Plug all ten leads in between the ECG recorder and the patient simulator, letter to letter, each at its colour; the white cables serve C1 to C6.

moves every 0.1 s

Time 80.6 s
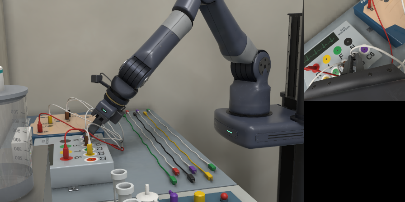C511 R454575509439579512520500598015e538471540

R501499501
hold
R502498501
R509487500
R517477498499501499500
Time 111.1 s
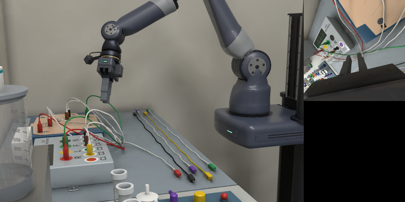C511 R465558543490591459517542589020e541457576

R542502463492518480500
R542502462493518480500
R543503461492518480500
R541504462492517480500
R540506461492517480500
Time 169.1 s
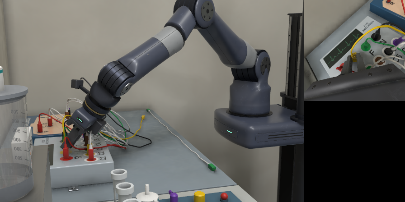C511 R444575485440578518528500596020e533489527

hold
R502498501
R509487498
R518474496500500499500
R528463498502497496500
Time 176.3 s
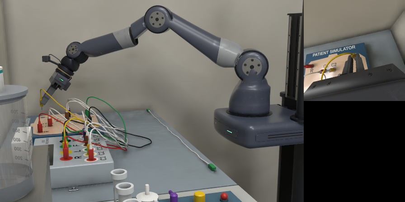C511 R397570600441579481469499595011e509493596

R502511500
R502503500
hold
hold
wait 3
R502499499
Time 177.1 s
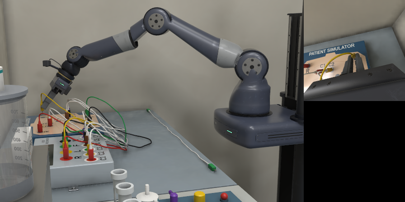C511 R397573600442579481469499595011e509494596

hold
R501499500
hold
hold
R501503500
R501507500
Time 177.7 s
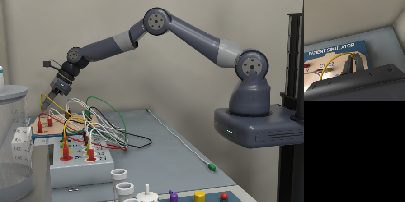C511 R398574600442579481469499595011e509494596

R501509500
R501510500
R501511500
R502514500
R502514500
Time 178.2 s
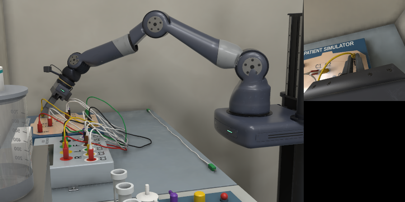C511 R397579600441578481469499595011e508497597

R502515500
hold
R502510500
R502504500
R502498500
R502497500
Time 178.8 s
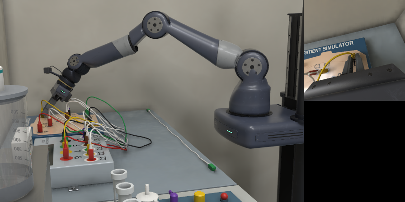C511 R397580600441579481469499595011e507497597

R502496500
hold
hold
R502498500500500500510
R502499500500500500507
hold
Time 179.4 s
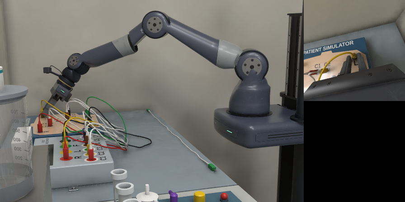C511 R398580600441579481469499595018e507497597

R502497501
R509487503
R517475505
R526466508505496497500
R534464511511491494503
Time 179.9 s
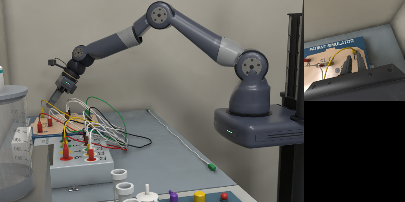C511 R404570602443580482466497594018e513487597

R541469515516487491500
R546476518519485489500
R550484520521484488500
R552492521521484488500
R552499521521484488500
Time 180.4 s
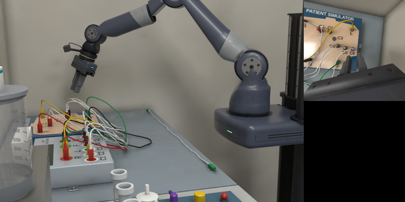C511 R429559611462593500440476576021e526469595

R551503522521484487500
R552506522521484487500
R552507522521484488500
R551508522521484488500
R551508523522484488500
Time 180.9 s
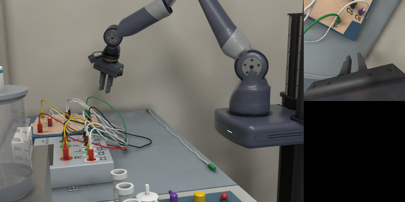C511 R457562623479594528415468543021e537460592

R551508523521484488500
R551509523521484488500
R550511524522484488500
R549512525522485488500
R547515526521485488500
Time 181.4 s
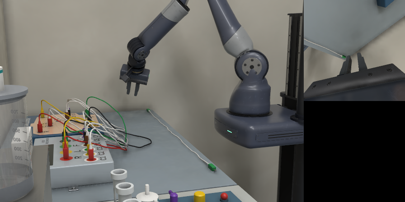C511 R484568636485580558402479504021e544455591

R544518527520485488500
R534522526518486489500
R524524524515488492500
R512524520510492495500
R503521514505496498500
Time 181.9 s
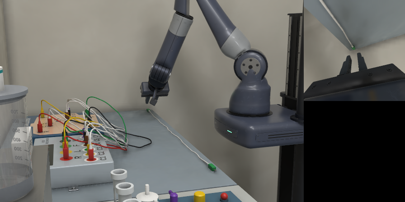C511 R500580649482563576403499478021e535463598

R500513508502499499500
hold
hold
hold
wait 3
R500499501
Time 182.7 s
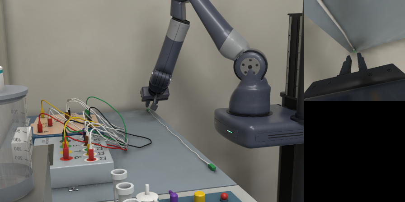C511 R500584651482562577403500477021e532466600

hold
R500500500
hold
hold
R499505507
R497510515
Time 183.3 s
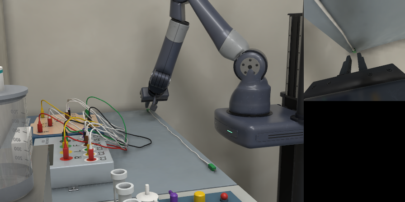C511 R499585653482562577403500477021e531467601

R496513517
R497513514
R498510510
R499507506
hold
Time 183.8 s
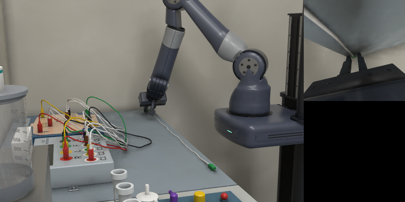C511 R498591659482562577403500477021e527472607

R500500501
R500500501500500500479
hold
hold
hold
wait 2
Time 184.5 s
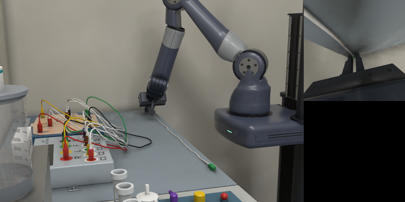C511 R497591659482562577403500477011e527472607

R498490494
R494479488499500500500
R489468483495502501500
R486461480491505502500
R484458476486507504500
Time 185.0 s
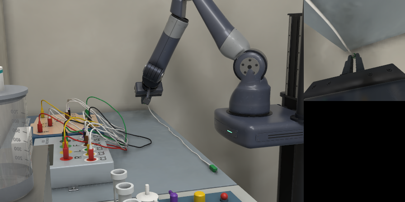C511 R493578653484567573402497480011e536462599

R480457473482509505500
R474459470480509505500
R469462466479510505500
R464467462478510506500
R460473461477510506500
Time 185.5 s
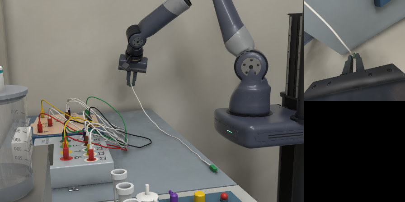C511 R478556635486587547401484502011e550452592

R457480460476511506500
R453486459476511506500
R452491460476511506500
R451495460475512506500
R451497460475512506500
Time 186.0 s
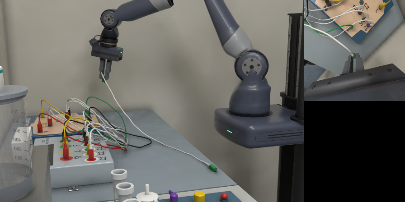C511 R452548613481598508407480531011e539458592

R452497461476511506500
R452497460476512506500
R452499461475512506500
R454506463475512506500
R456515465476512506500
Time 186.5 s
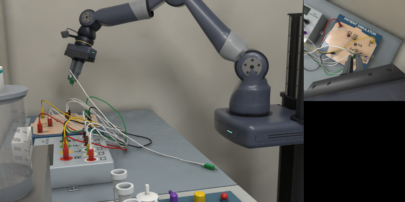C511 R426547591468590470418490556011e524471594

R468530476480510505500
R482543487485508504500
R494545497491505502500
R500541501
R502531502
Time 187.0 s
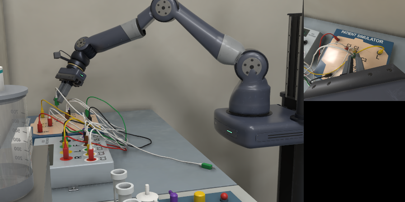C511 R415566584459579454425500566011e515484596

R502524501
R502513501
hold
hold
hold
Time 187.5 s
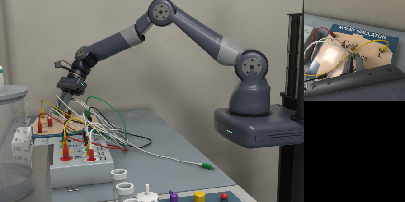C511 R416573584459579454425500567011e513486597

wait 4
R502499500
hold
hold
hold
R501503500
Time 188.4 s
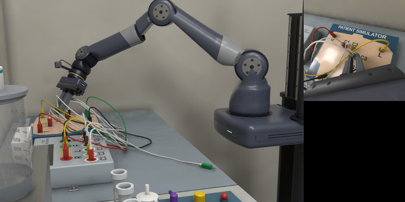C511 R416573584459579454425500567011e513486596

R501507501
R501509501
R501509500
R501511500
R502515500
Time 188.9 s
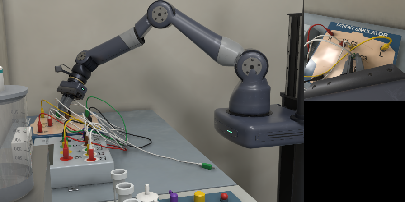C511 R416578584459579454425499567011e512489597

R502514500
R502515500
hold
R502510500501500499500
R502504500
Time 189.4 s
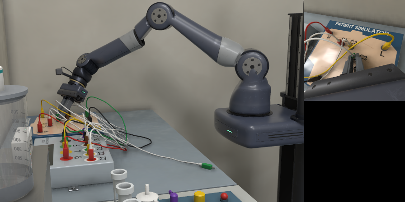C511 R416580584458578454426499567011e511490597

R502498500
R502497500
hold
hold
R502498500500500500510
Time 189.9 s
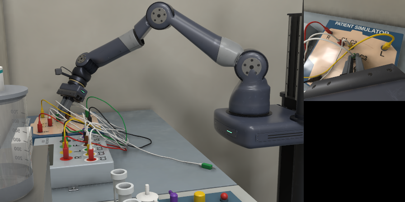C511 R416580584459579455426499567011e511489597

R502499500500500500507
R501499500
R501498501
R507488506
R513476512500501499500
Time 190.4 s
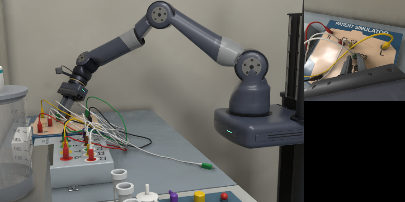C511 R417578585459579455426499567018e513488597

R520465516500503496500
R527461515500505492503
R538463503501509487500
R547471487501512482500
R550480471501514480500
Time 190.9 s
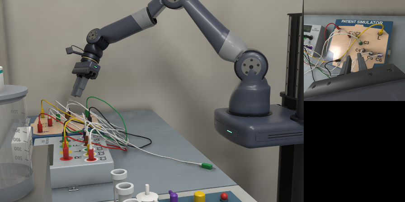C511 R434559588468586460437512576021e526470595

R549491461502514479500
R547498455502514479500
R547501453501514479500
R545502453501514479500
R545503452501514478500
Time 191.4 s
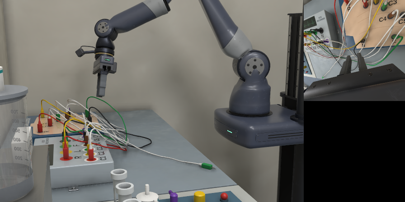C511 R459557565494595468468528590021e536460582

R546503452501514478500
R545502453501514479500
R545502453501514479500
R545503453501514480500
R545503453501514480500
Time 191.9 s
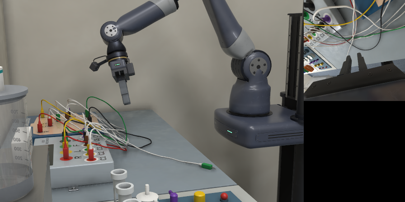C511 R484559539522592469506531595021e540458571

R545503453501514479500
R545506453500514478500
R545510454500514479500
R545514455501514479500
R543518457501514480500
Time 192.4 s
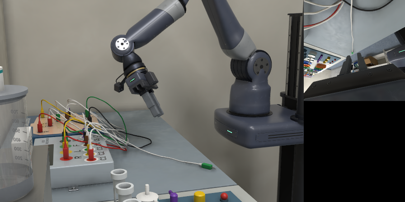C511 R508564514547580462541519589021e539461560

R541523459500514480500
R537527464500514481500
R531529471500511485500
R525528478500508489500
R519525484500505494500
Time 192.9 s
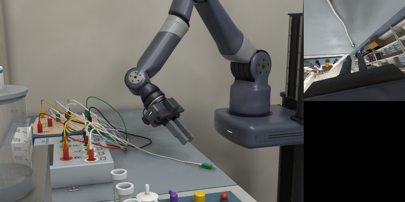C511 R527578495560564451562501578021e533471548

R514520489500503497500
R508510495
R503503500
hold
hold
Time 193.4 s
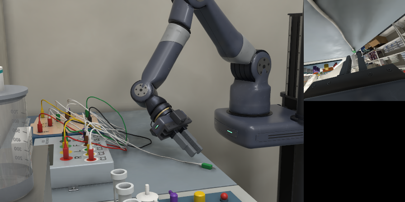C511 R531584492560562450564499576021e531474544

hold
hold
R500499501
hold
R500499501
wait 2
R506504497499499500500
R512510492
R514513490500499500500
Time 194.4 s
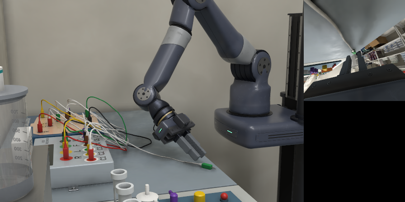C511 R534587490561562450564500577021e531476542

R512513492
R509510494
R506507497
hold
hold
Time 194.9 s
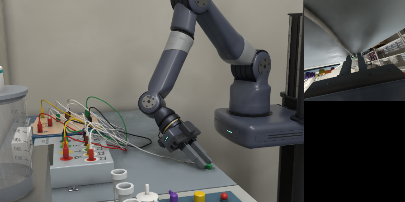C511 R537591487561562450563500577021e531479538

R501500500500500500479
hold
R501499501
hold
hold
hold
